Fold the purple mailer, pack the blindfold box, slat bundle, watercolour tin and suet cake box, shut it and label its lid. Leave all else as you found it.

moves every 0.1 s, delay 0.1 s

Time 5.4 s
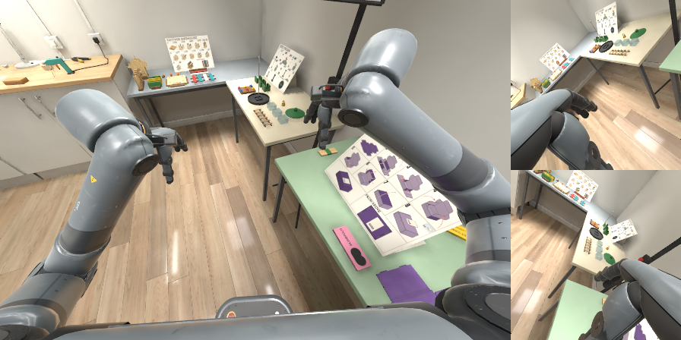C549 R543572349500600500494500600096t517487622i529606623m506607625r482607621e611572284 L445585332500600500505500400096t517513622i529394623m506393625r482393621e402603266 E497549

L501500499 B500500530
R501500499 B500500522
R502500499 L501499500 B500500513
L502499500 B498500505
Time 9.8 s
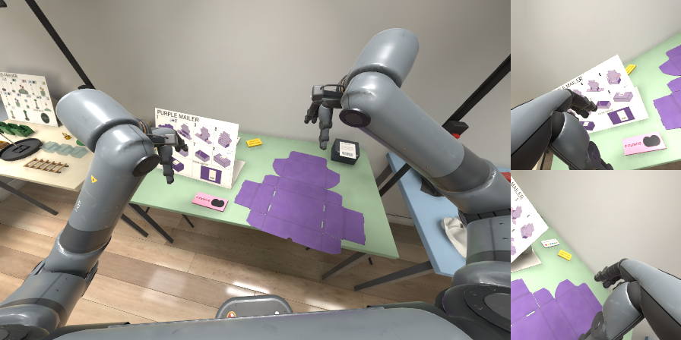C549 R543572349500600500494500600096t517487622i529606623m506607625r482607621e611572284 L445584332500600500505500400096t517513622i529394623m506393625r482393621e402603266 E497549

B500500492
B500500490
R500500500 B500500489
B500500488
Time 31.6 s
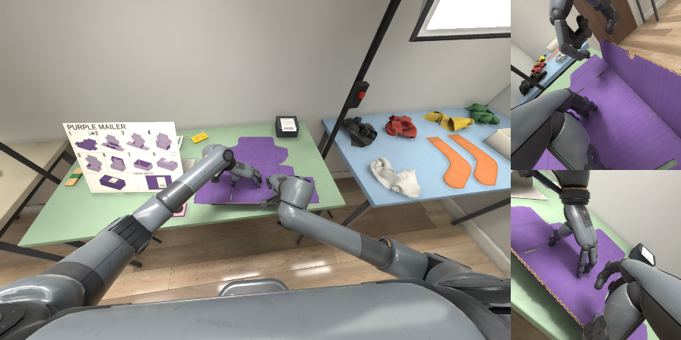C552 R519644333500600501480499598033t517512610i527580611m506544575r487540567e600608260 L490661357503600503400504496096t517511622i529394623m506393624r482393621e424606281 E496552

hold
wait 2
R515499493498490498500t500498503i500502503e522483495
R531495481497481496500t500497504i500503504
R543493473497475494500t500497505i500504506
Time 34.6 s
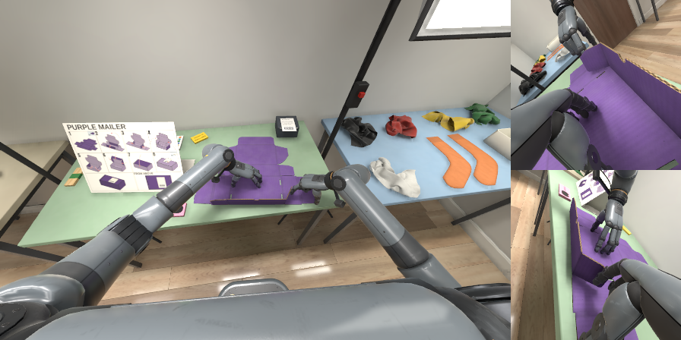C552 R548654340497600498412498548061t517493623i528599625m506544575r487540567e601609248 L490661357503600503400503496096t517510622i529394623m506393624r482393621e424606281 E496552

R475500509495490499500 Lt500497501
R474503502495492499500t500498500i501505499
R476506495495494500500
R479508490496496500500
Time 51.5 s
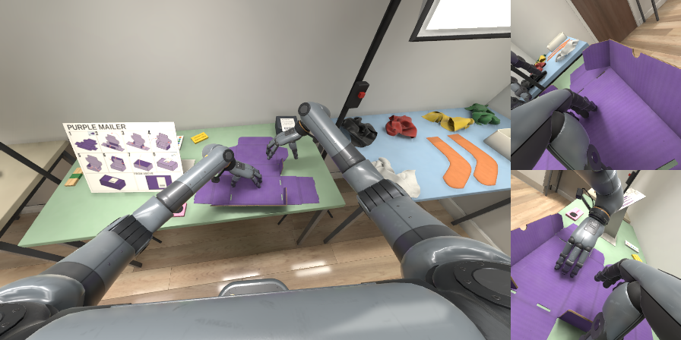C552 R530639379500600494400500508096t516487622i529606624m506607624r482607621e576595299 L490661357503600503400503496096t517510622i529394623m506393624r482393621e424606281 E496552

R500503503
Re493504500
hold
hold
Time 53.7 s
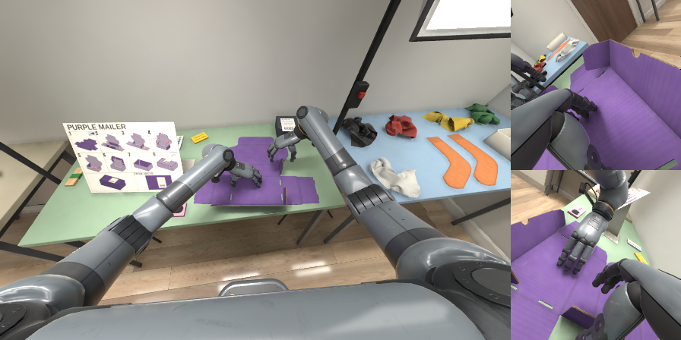C552 R530644379500600494400500507071t517503624i528591625m506591624r483591621e572598298 L490661357503600503400503496096t517509622i529394623m506393625r482393621e424606281 E496552

R501507503t500504500i500495500m500495500r500496500
R500506504t500505500i500495500m500495500r500495500
R500507503t500504500i500495500m500495500r500495500
R501507503t500504500i500495500m500495500r500495500
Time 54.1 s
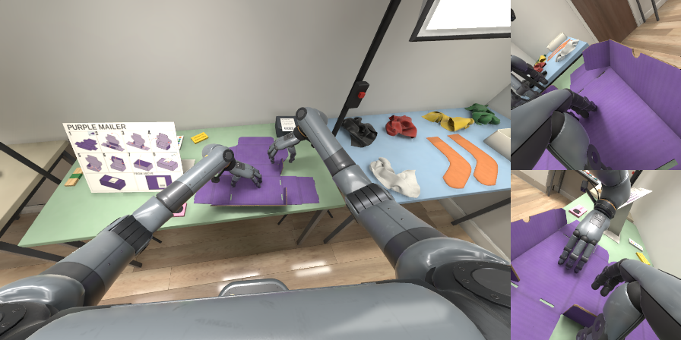C552 R530645379500600493400500506061t517507624i527585625m506585624r484585621e571598299 L490661357503600503400503496096t517509622i529394623m506393625r482393621e424606281 E496552

R501507503t500504500i500495500m500495500r500495500
R500507504t500504500i500495500m500495500r500495500
R500507504t500504500i500495500m500495500r500495500 Lm500501501
R501507503t500504500i500495500m500495500r500495500
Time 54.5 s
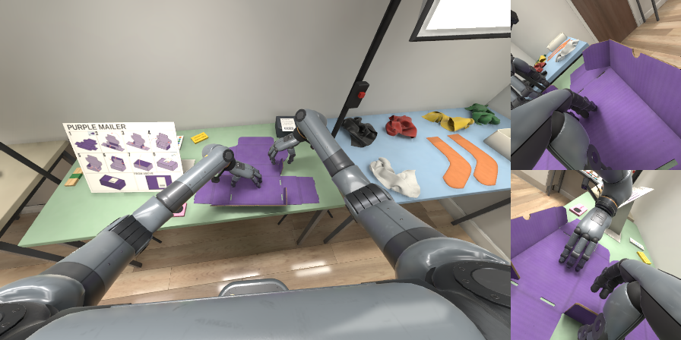C552 R530647379500600493400500506052t517511624i527580625m506580624r484580621e571598299 L490661357503600503400503495096t517509622i529394623m506393625r482393621e424606281 E496552

R501507503t500504500i500495500m500495500r500495500
R501507503t500504500i500495500m500495500r500495500
R500506503t500504500i500495500m500495500r500495500
R500506503t500507500i500495500m500495500r500494500 Lm500502503
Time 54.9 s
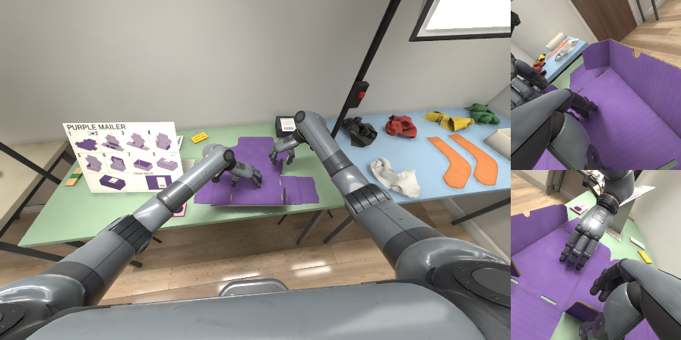C552 R530649379500600493400500506040t517516624i526573625m506573624r485573621e570598299 L490661357502600502400503495096t517510622i529394623m506393624r482393621e424606281 E496552

R501506503t500504500i500496500m500496500
R501505503t500506500i500495500m500495500r500495500
R501505503t500504500i500496500m500496500
R500506503t500505500i500495500m500495500r500495500
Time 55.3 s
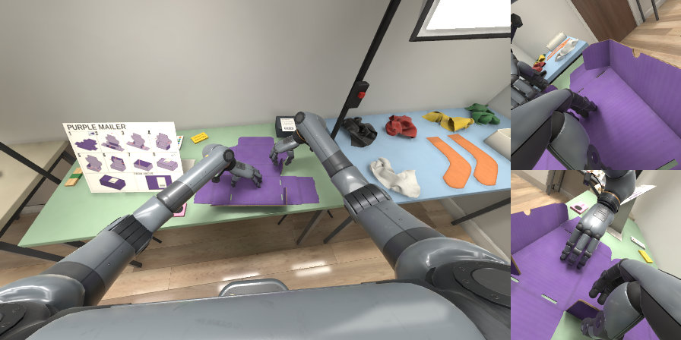C552 R530650379500600493400500506030t517522624i525568625m506568624r486568621e570598299 L490661357503600503400503495096t517510622i529394623m506393624r482393621e424606281 E496552

R500506503t500505500i500496500m500496500 Lm500502503
R500505503t500505500i500495500m500495500r500494500 Lt501498500
R501505503t500505500i500496500m500496500
Rt500505500 Lm500502503
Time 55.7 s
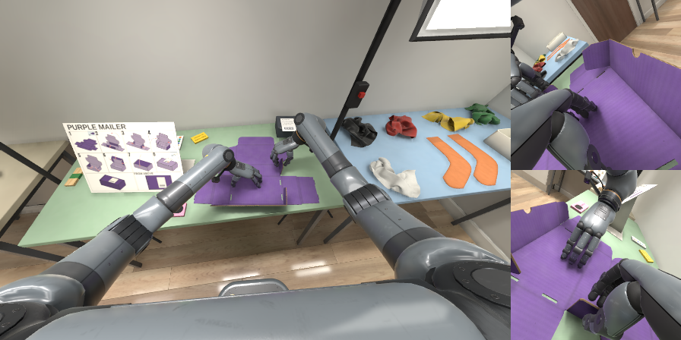C552 R530651379500600493400500506019t517527624i525563625m506563625r486562621e570598299 L490661357503600503400503496096t517510622i529394623m506393624r482393621e424606281 E496552

Rt500505500
Rt500504499i500497499m500499500r500497500
Rt500502500i500497500m500498500
Rt500502500i500499500m500499500 Lm500502503
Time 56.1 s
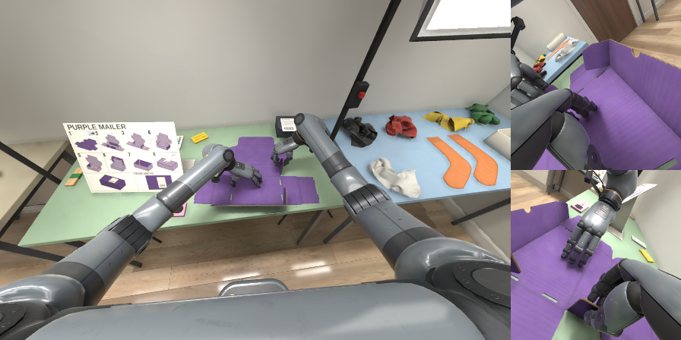C552 R530651379500600493400500506011t517533623i525560624m506560624r486559621e570598299 L490661357503600503400503496096t517509621i529394623m506392624r482393621e424606281 E496552

Rt500508498i500497499m500498499
Rt500501500i500499500m500499500
Rt500505498i500496499m500498499 Lm500503503
Rt501509497i500494498m500497499
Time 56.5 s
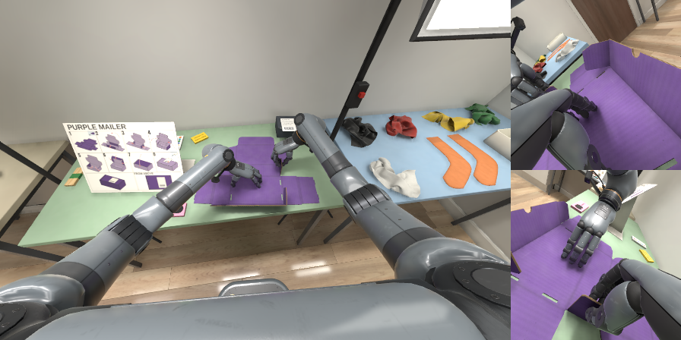C552 R530651379500600493400500506005t517537623i524558624m506559624r486558621e570598299 L490661357503600503400503496096t517509621i529394623m506392625r482393621e424606281 E496552

Rt501514495i499492497m500496498
Rr500495500
Rm500497499r500496499
Ri499494498r500495498
Rr500495498
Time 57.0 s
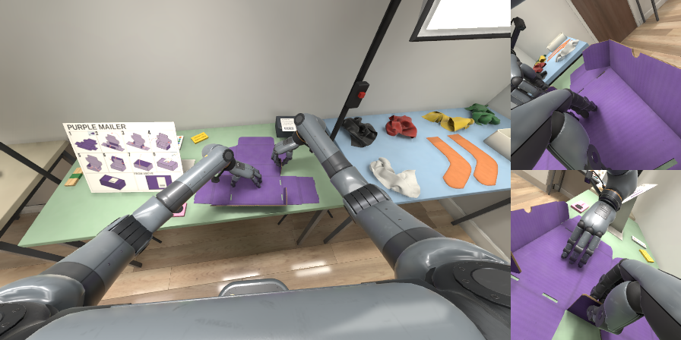C552 R530651379500600493400500506000t517540622i524554623m506556623r487557621e570598299 L490661357503600503400503496096t518509621i529394623m506392625r482393621e424606281 E496552

Rm500497499r500496498
Rt502511496i499494498
Lm500503502
hold
Rr500497499
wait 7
Lm500504503
R501502501501500500500
R501499495503500500500 Lt500499501
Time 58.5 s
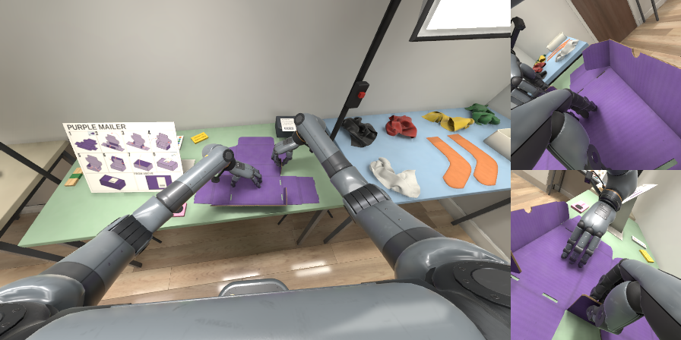C552 R530651379500600493400500506000t517540622i524554624m506556623r487557621e570598299 L490661357503600503400503496096t518509621i529394623m506392624r482393621e424606281 E496552

R501497488505500500500 Lm500504502
R501498484506500500500
R500500482506500500500t503512496i499493497m500497499 Lt500498500
R500502481506500500500
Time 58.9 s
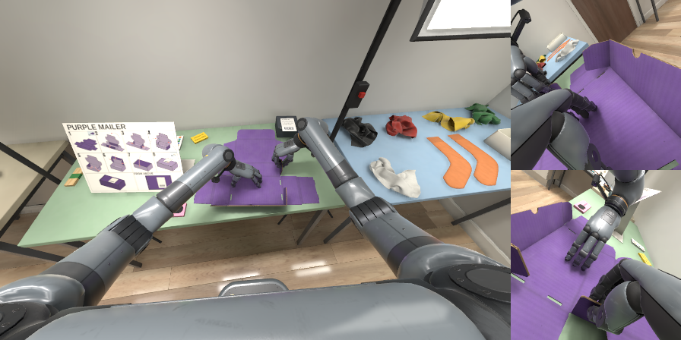C552 R530649373500600503400500506000t516540622i524554624m506556623r487557621e576606288 L490661357503600502400503496096t518510622i529394623m506394624r482393621e424606281 E496552

R500504481506500499500
R500507482506500499500 Lm500503503
R500510482506500500500t505513496 Lm500503503
R501513482505500500500
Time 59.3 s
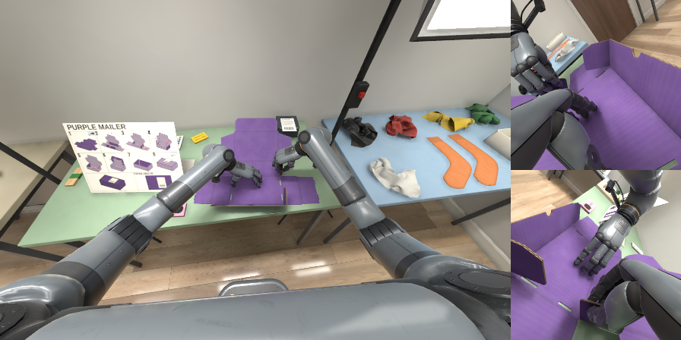C552 R530649367501599513400500506000t515540622i524554623m506556623r487556621e580611280 L490661357503600502400503496096t518510622i529394623m506393624r482393621e424605281 E496552

R501515484505500500500
R501518486506500499500
R501520488506499499500
R501522489505499499500 Lm500503504
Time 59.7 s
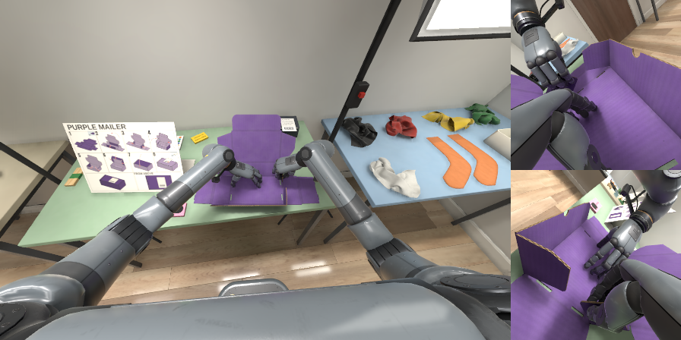C552 R530653360501597524400500506000t516540622i524554623m506556623r487556621e583615269 L490661357503600502400503496096t517510622i529394623m506393624r482393621e424606281 E496552

R501520492503500500500
R501515497501500500500
hold
hold
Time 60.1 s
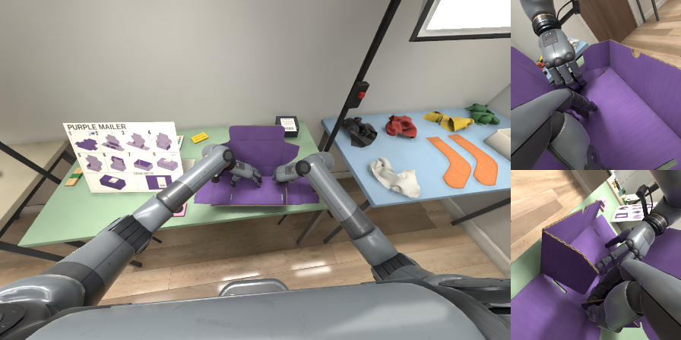C552 R530658357501595530400500505000t517540622i524554624m506556623r487556621e584617262 L490661357503600503400504496096t517509622i529394623m506393625r482393621e424606281 E496552

hold
Lm500504502
Rt505516493i499490496m500496498
R501510502t506527486i499484493m500492497r500496498
R501512502t506530483i499482491m500491496r500495498
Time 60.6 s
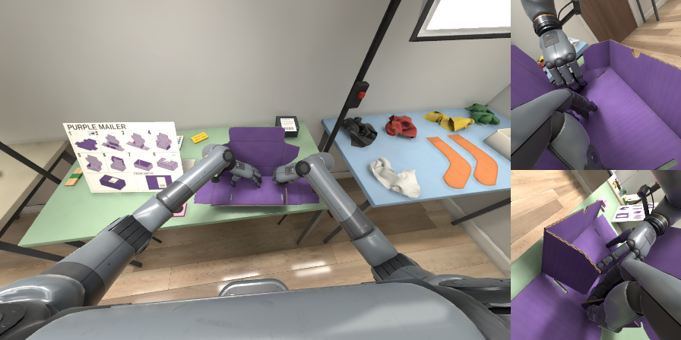C552 R530658357501595530400500505000t517541622i524554624m506555623r487556621e584617262 L490661357503600503400503496096t517510622i529394623m506393625r482393621e424606281 E496552

R502511502t506530484i498481491
R502511502r500497499 Lm500504502
R503512503
R503513503
Lm500504502
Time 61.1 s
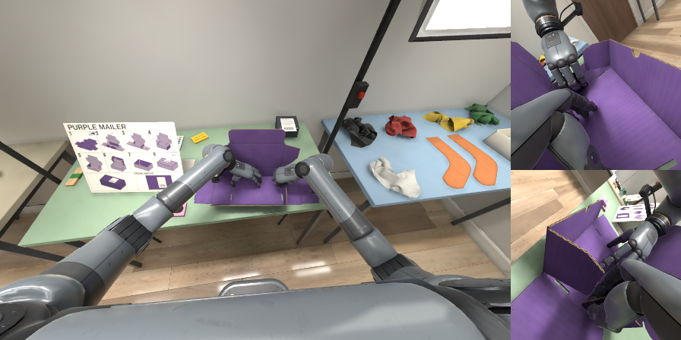C552 R530660357501595531400499505000t517541622i524554624m506555623r487555620e584617262 L490661358503600503400503495096t517509622i529394623m506392624r482393621e424606282 E496552

hold
hold
R503514503
Lt501499501
Rt504529484
hold
Lt502499500m500504503
L498522499
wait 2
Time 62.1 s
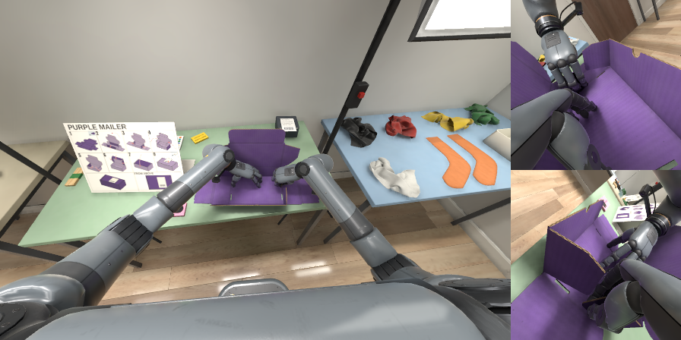C552 R530660357501595531400499505000t516542622i524554624m506555623r487555620e584617262 L491661358503600503400503495096t517510622i529394623m506393624r482393621e424606282 E496552

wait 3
Lm500505503
L498519498
L496503496
L494487494497499506500
L485479494498494504500t499502500
R503513502 L474480494498488500500t499504500m500499499
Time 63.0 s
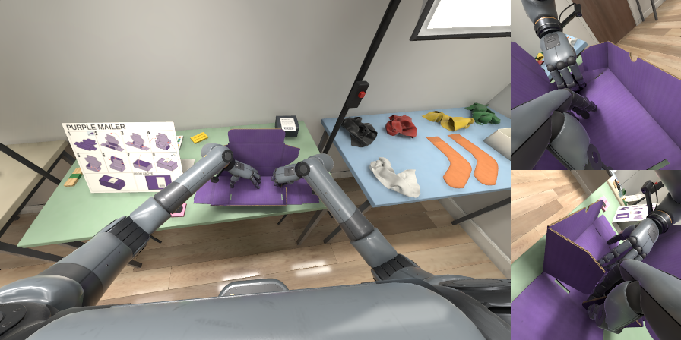C552 R529659356501595531400499505000t517542621i524554624m506555623r487555620e583617261 L489659355500600501400500494096t519509622i529394623m506396627r482393621e421605280 E496552

R503512502 L460488492498482497500m500496498
L449492490498478495500t499502500
L442494488498475495500
L441494488498474495500
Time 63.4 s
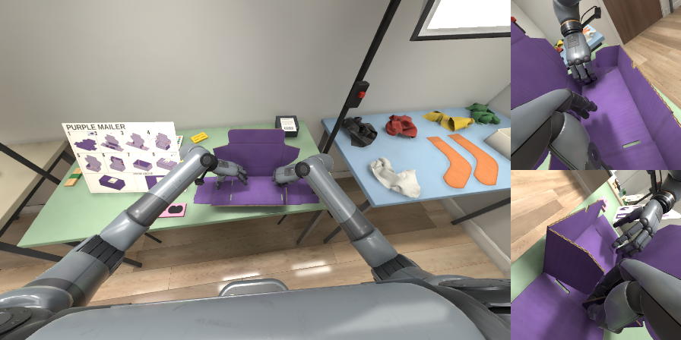C552 R530659356501595531400499505000t517542621i524554624m506555623r487555620e583617261 L472651351504600500405503470096t517513622i529394623m506394625r482393621e409607267 E496552

L445494490499476495500
L450495491499478495500
L461497493499483497500
L473499496499488498500
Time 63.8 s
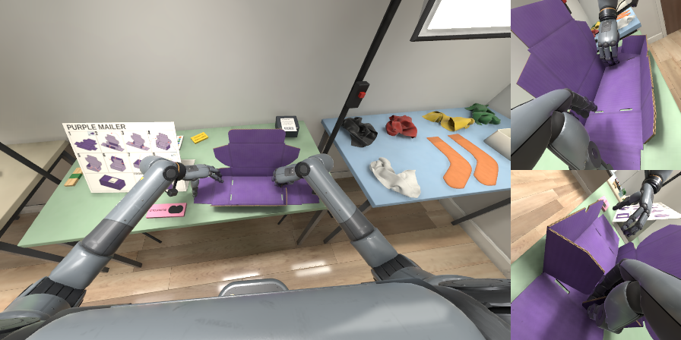C552 R530660356501595531400499505000t517542621i524554624m506555623r487555620e584617261 L449648346512599501422510438096t517513622i529394623m506393625r482393621e398607247 E496552

L487500499499494499500
L496501501
hold
hold
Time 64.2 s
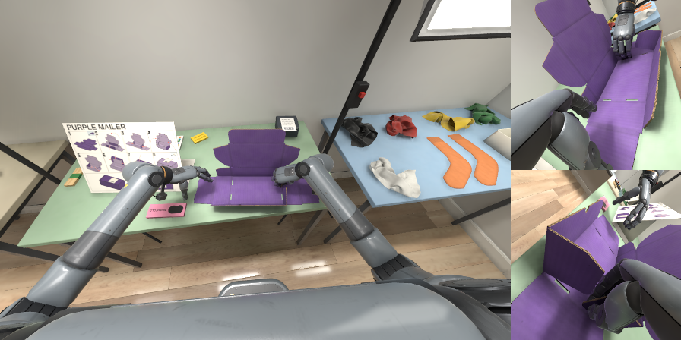C552 R530660356501595531400499505000t517542621i524554624m506555623r487555620e584617261 L441647344514599502430511430096t517513622i529394623m506393625r482393621e396607242 E496552

hold
hold
L501503504
L501504504
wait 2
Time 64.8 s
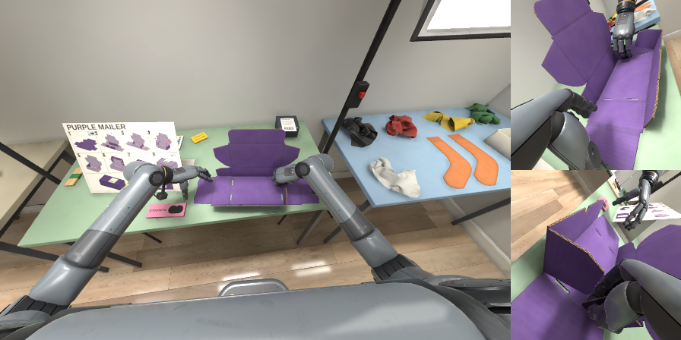C552 R530660356501595531400499505000t517542621i524554624m506555623r487555620e584617261 L442648344513599502430511430096t517513622i529394623m506393625r482393621e396607242 E496552

hold
Lm500501500
Lm500517499r501508501
Lm500545487r503537497
Li500501500m500557464r505562472
Lm500542456r504556453
